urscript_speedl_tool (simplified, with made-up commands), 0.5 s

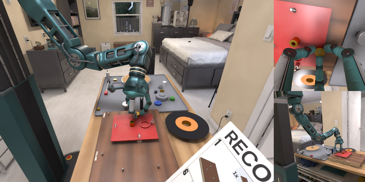R -4 351 472, 0 100 0, 33 0 95, 23, tips 0 -19 151, 18 10 153, -18 10 152. Base. Camera 423, 0 47 88, 100 1 0

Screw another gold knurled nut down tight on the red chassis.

speedl(in_tool([0.054, 0.070, -0.086, 0.00, -0.20, -0.24]), a=5)
rq_move(197)
set_thumb([0.000, -0.013, 0.003])
set_index([0.009, 0.007, 0.002])
set_middle([-0.010, 0.005, 0.000])
set_base([0.000, 0.000, 0.000])
